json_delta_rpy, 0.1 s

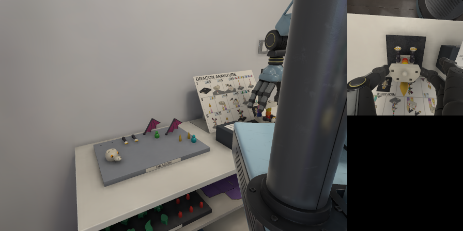R 698 0 147, 1 0 -100, -61 79 -1, 72, tips 0 -50 175, 30 94 176, 0 45 175, -30 94 177. Camera -233 291 409, 93 17 -34, 17 -98 -4

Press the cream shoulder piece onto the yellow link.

{"arm": {"position": {"x": 0.0, "y": 0.1, "z": 1.2}, "middle": {"middle_x": 0.0, "middle_y": 0.5, "middle_z": 1.1}}}
